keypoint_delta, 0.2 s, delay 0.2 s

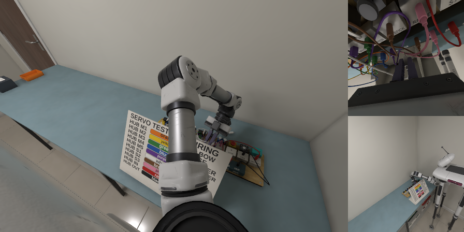R 158 548 361, -47 70 -53, 74 -1 -67, 10. Base. Camera 644, 0 71 71, 100 0 0

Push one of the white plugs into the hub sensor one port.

R499467497508498491493498505 B500500500
